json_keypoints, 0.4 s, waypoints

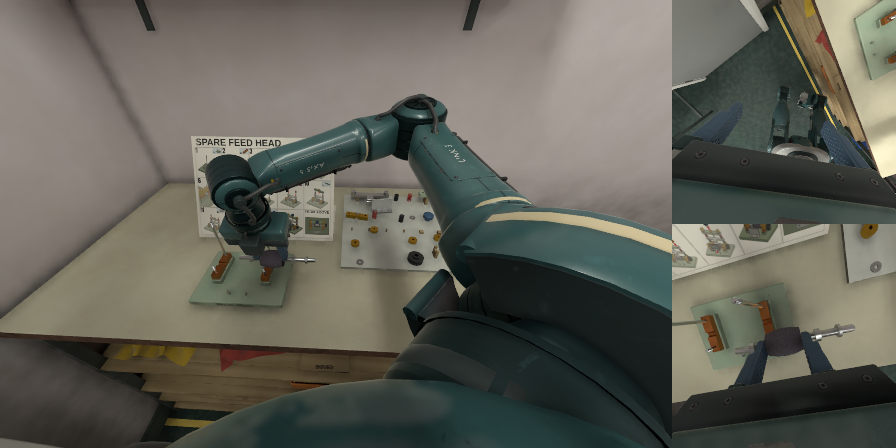R 429 -173 970, 18 -18 -97, -71 -70 0, 48. L 305 177 1165, 0 0 -100, 0 -100 0, 110. Base. Head -42 40. Camera 93 -57 1328, 57 -51 -64, -67 -74 0
{"right": {"points": [407.4, -151.4, 1085.9, 452.9, -149.5, 969.9, 404.9, -197.0, 969.9]}, "left": {"points": [304.9, 177.1, 1284.6, 305.2, 112.1, 1164.6, 305.0, 242.1, 1164.6]}, "base": [0.0, 0.0, 0.000], "head": [-0.735, 0.697]}

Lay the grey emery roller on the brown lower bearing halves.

{"right": {"points": [487.3, -112.4, 1067.3, 530.0, -113.7, 951.5, 489.2, -154.3, 951.2]}, "left": {"points": [304.9, 177.5, 1284.5, 305.2, 112.3, 1164.6, 304.9, 242.3, 1164.4]}, "head": [-0.732, 0.698]}
